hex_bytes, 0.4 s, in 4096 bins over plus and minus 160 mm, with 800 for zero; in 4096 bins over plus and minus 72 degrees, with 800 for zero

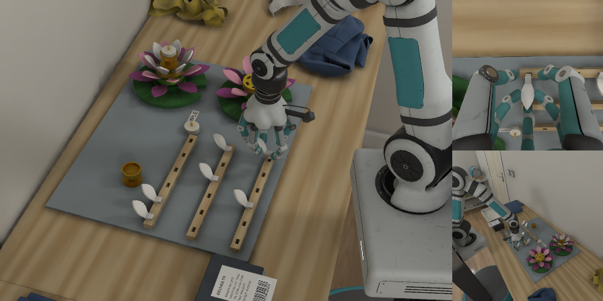R 121 1179 1202, 0 100 0, -95 0 -30, 41, tips 0 -41 147, 39 -13 146, 11 14 147, -15 22 147, -17 -6 147. Base. Camera 1246, 2 71 71, 100 -3 0

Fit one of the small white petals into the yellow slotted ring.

68D7714C280380EB82D56800800800800800800800800800800800800800800800800800800
